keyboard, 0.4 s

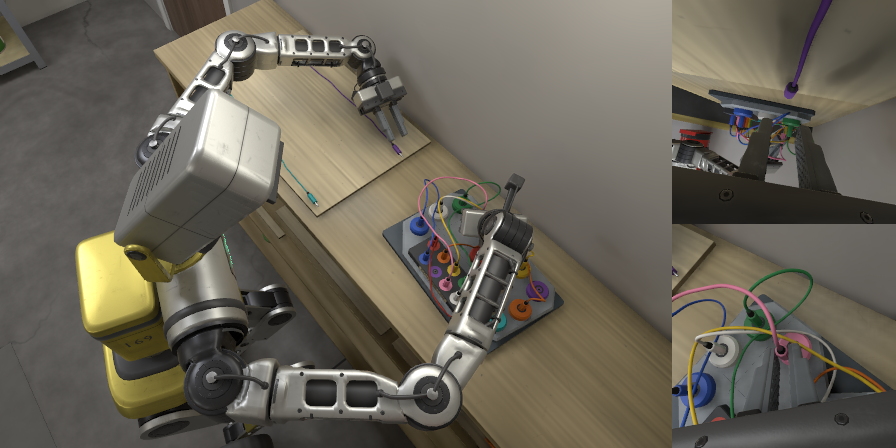R 287 846 520, 8 77 63, 99 1 -13, 11. L 132 867 765, 41 48 -78, 89 -1 46, 24. Base. Camera 928, -1 86 51, 100 1 0

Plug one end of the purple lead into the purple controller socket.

R> d8 f2 w8 x11
